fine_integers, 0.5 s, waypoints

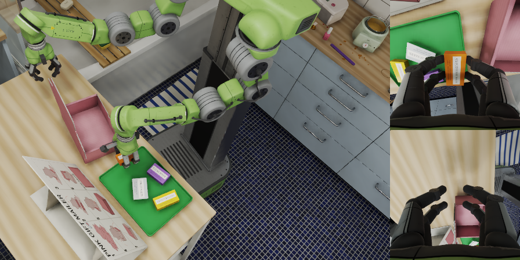R 567 -309 1018, -1 0 -100, -100 8 1, 31, tips 19 -23 146, 18 23 146, -18 24 147, -18 -24 146. L 473 118 945, 1 0 -100, -9 -100 0, 35, tips 18 25 146, 18 -25 146, -18 -25 146, -18 26 146. Base. Camera 778 657 2157, -41 -35 -84, -80 58 15
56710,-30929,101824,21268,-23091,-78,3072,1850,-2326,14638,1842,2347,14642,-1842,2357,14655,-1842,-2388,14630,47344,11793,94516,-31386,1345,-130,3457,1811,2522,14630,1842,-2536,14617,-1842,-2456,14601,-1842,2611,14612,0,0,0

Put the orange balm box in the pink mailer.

56760,-30999,101781,21271,-23093,-87,3055,1837,-2266,14649,1842,2356,14636,-1842,2306,14664,-1842,-2331,14568,49097,-8180,95755,-31386,1345,-34,1981,1811,1498,14344,1842,-1063,14158,-1842,-1082,14231,-1842,1199,14214,1,1,0
